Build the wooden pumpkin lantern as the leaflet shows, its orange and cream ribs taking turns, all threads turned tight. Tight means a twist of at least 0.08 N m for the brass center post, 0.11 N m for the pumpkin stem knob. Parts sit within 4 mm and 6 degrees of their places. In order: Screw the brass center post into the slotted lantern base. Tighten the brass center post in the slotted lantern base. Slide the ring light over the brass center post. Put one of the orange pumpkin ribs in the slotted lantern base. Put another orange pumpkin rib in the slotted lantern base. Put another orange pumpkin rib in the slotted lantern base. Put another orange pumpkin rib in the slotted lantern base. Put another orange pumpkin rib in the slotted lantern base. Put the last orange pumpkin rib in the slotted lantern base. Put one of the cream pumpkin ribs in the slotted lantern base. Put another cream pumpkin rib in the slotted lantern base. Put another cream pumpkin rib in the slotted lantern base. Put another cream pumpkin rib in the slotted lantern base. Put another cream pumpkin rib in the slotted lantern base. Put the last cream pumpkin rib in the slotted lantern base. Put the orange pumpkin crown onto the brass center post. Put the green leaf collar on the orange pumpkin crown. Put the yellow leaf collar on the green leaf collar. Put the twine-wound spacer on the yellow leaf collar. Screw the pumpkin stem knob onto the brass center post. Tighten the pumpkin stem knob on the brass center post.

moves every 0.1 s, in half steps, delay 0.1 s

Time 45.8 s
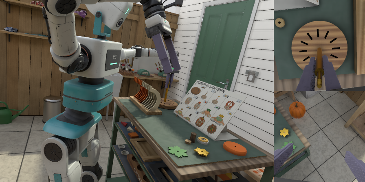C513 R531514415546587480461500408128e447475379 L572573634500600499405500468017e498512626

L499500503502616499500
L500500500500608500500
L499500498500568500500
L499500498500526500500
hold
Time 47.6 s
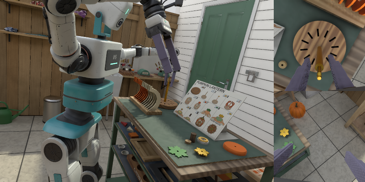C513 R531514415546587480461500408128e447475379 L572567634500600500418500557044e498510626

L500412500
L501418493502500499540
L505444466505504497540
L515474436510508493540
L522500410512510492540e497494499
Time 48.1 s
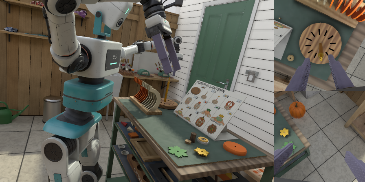C513 R531514415546587480461500408128e447475379 L573545631501600501419500558044e501503623

L525516395512510492540e508494494
L527528385512512492540e514494488
L528536383511512490540e525494483
L528542383509512491525e528490477
L529546384508512489500e536490470
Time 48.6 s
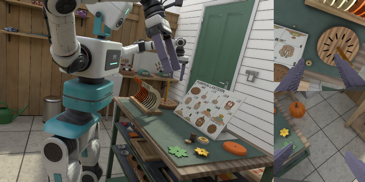C513 R531514415546587480461500408128e447475379 L580550603510599513425499566082e504501620

L530548386508512489500e542490463
L528548387508512489500e548486453
L528548387508512489500e551488445
L527548390508512489500e553492437
L526548393508512489500e551496434
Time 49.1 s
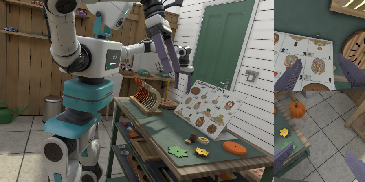C513 R531514415546587480461500408128e447475379 L587562572522595521433499574086e517498608

L527546394509512487500e551500427
L527546394509512487500e549504419
L527546394507512487500e546510414
L527546394507512487500e541516409
L526546393507512487500e536520403
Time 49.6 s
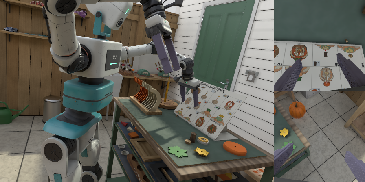C513 R531514415546587480461500408128e447475379 L595576543535590526441499581086e531498586

L526546393507512487500e528522401
L527544394506512486500
L526542397506512486500
L524542402506510486500
L524538410506510486500
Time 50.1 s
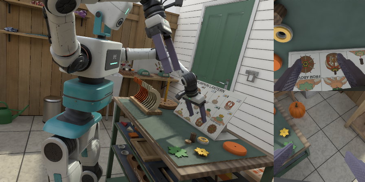C513 R531514415546587480461500408128e447475379 L602588513548583528451499587086e539506558

L523534417506510486500
L520528429506508486500
L515522445505506488500
L510510470503504492500
L505502493
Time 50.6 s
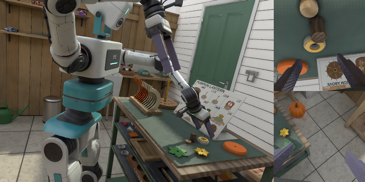C513 R531514415546587480461500408128e447475379 L607597492559575529457499590086e537518535

hold
hold
hold
hold
L496520502e499506494
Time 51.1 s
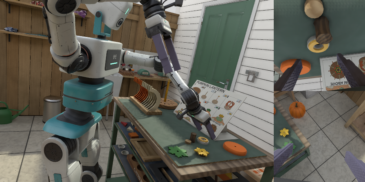C513 R531514415546587480461500408128e447475379 L608597491561574528458500591086e536518534

L495538503e497512490
L496542500e496522493
L498536501
L500524500
L502510499
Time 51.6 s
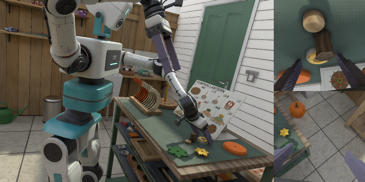C513 R531514415546587480461500408128e447475379 L607606491561574528458500591086e536523532

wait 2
L500500500
hold
L500500500500500500460
L500500500500500500460
L500500500500500500460
hold
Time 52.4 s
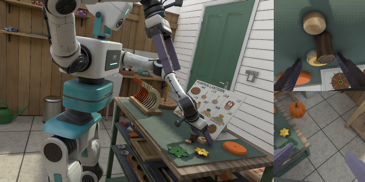C513 R531514415546587480461500408128e447475379 L607607491561574528458500591082e536524532

L500500500500500500460
L500500500500500500490
L500500500500500500490
L500500500500500500490
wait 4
L500482500
L498464505
L494454523500498500500
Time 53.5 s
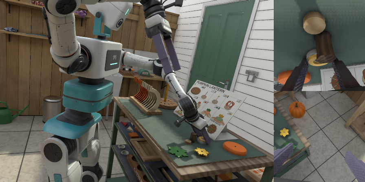C513 R531514415546587480461500408128e447475379 L607606491561574528458500591056e536523532

L490450546500494500500
L486446565500492500500
L483442578501492502500e508440572
L480440589501490502500e502440580
L477440597501488502500e495442583
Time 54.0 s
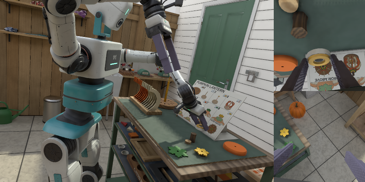C513 R531514415546587481461500408128e447475379 L604592504560574531454500589056e539510547

L477442601500488500500e489448589
L476440604503488501500e483452590
L475440605503488501500e475456589
L475442605501488502500e469462590
L476444602501488502500e464468588
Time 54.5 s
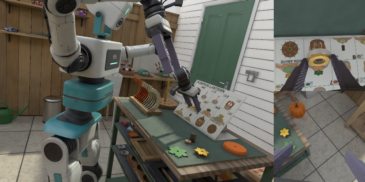C513 R531514415546587481461500408128e447475379 L597575531557574536446500584056e535495572

L478446599501490502500e461476583
L480450593502490499500
L480456584502490499500e464506574
L484462571501492502500e469512563
L488470556501494502500
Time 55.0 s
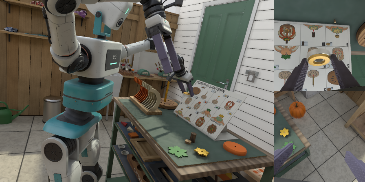C513 R531514415546587481461500408128e447475379 L591561557553574541438501579056e524491595

L493482530502496499500
hold
hold
hold
hold
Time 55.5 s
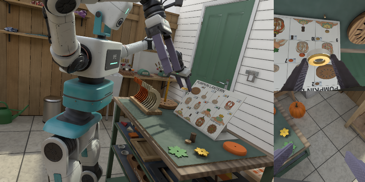C513 R531514415546587480461500408128e447475378 L589557565552574543436500577056e520491601

B500500495
B500500487
B500500478
R499500498 B500500469
L501500497 B500500460
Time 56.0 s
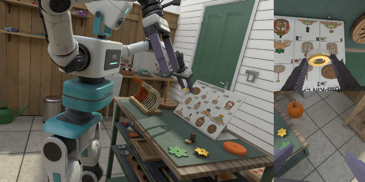C513 R528514412545587479458500409128e443475378 L592557559553574541439500579056e524491598

R499500498 B500500452
B500500445
R497500499 L499498498 B500500438
B500500433
B500500428
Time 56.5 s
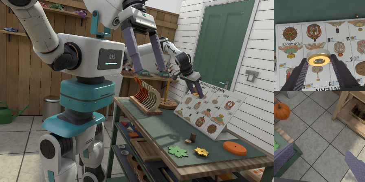C513 R509514396541587470441500419128e419475379 L600557528560574530455500589056e541491579

B500500424
B500500422
R499500498 L499500498 B500500420
B500500419
B500500420
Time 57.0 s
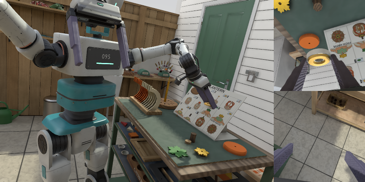C513 R475514379530586460421500439128e384475390 L600557480566574512483500598056e559491545

B500500422
B500500425
B500500429
B500500433
R501500502 L501500502 B500500438
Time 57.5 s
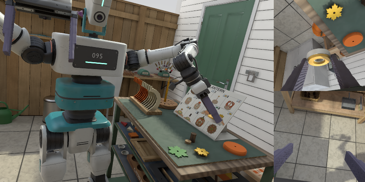C513 R438514373518586453406500465128e354475410 L587557433567574492512500599056e566491508

B500500445
B500500453
R502500499 B500500461
R502500499 L501500502 B500500469
B500500478
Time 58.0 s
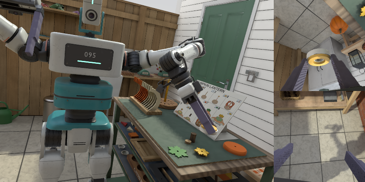C513 R412514376508586450401500484128e337475428 L570557405564574479532500595056e565491482

L503500501 B500500487
R503500501 L504500503 B499500495
B494500500
B486500501
R499498503 B477500500
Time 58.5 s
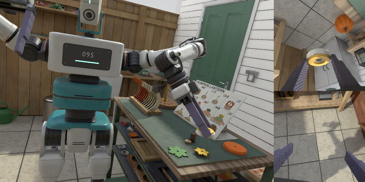C513 R407514378505587450401500489128e334475433 L566557400563574476536500593056e564492478

B469500499
B461500499
B454500499
B448500499
B443500499
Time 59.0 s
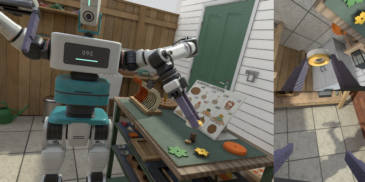C513 R402514395505587450401500489128e329475451 L561557417563574476536500593056e559492495

B438500499
B435500499
B433500499
B431500499
B431500499
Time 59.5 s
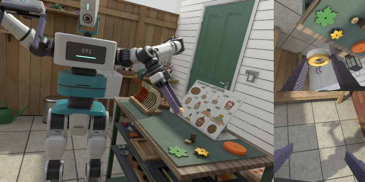C513 R392514429505587450401500490128e319475485 L551557450563574475537500593056e549492528

B432500499
B434500500
L499500498 B437500500
B441500499
B447500499
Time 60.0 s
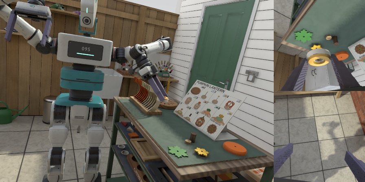C513 R381514465505586450401500490128e309475520 L540557485563574475537500593056e539492563

B453500499
B459500499
B466500499
B475500500
B483500500
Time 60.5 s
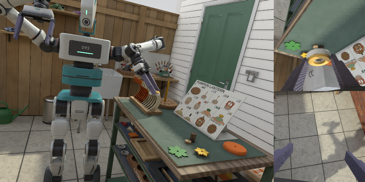C513 R374514489505586450400500490128e302475545 L533556509563574475537500593056e532492587

B491500500
B498500504
B501500513
B501500526
R503500501 L504500503 B500500539
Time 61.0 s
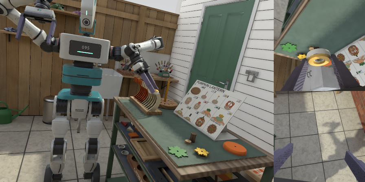C513 R375514492506586450401500489128e302475548 L534557515563574476536500593056e531492593

B499500550
B499500559
R502500499 L501500502 B500500567
L501500502500498500500 B500500572
B500500574
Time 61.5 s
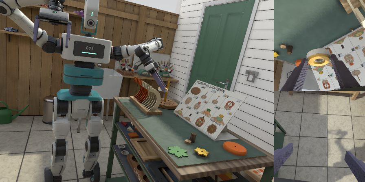C513 R400514489515587452405500469128e318475529 L552557543566574489516500599056e534492620

B500500574
B500500572
B500500567
B500500560
L499500498 B500500551
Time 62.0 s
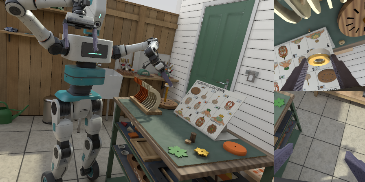C513 R436514493528587458417500444128e346475508 L566557587567574508488500599056e528492655

B500500541
B500500529
R497500499 L499500498 B500500516
L498500496
hold
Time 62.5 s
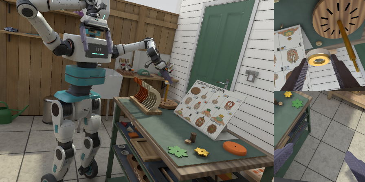C513 R453514499533587463426500433128e361475501 L569557610565574517474500597056e522492671

R499500498
hold
hold
L506472530
L511446562
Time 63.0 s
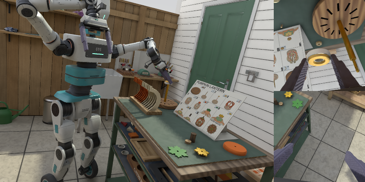C513 R453514498533587463426500433128e361475501 L569556610565574517474500597056e522492671

L514436580
L518440588
L518460585
L515486573
L508522543
